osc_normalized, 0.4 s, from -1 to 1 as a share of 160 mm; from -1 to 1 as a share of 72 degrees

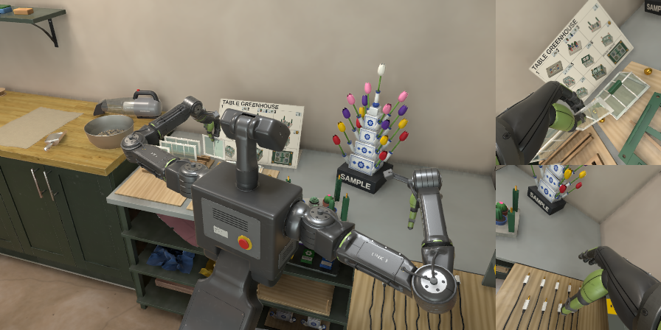R 332 -418 255, 0 0 -100, 100 0 0, 96, tips 15 -12 123, 21 106 124, 4 106 125, -13 107 122, -28 104 102. L 481 479 207, 2 -1 -100, -100 -4 -2, 0, tips 15 -38 124, 24 -53 125, 7 -52 125, -10 -41 57, -22 -41 51. Base. Camera -782 -531 1065, 71 47 -53, 54 -84 -1

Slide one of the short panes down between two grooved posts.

[0.000, 0.000, 0.000, 0.000, 0.000, 0.000, -1.00, 0.000, 0.000, 0.000, 0.000, 0.000, 0.000, 0.000, 0.000, 0.000, 0.000, 0.000, 0.000, 0.000, 0.000, 0.000, 0.098, -0.568, 0.074, 0.002, -0.005, -0.124, 1.00, 0.000, 0.000, 0.000, 0.000, 0.000, 0.000, 0.000, 0.000, 0.000, 0.001, -0.011, -0.005, -0.003, -0.006, 0.001, 0.000, 0.000, 0.000]
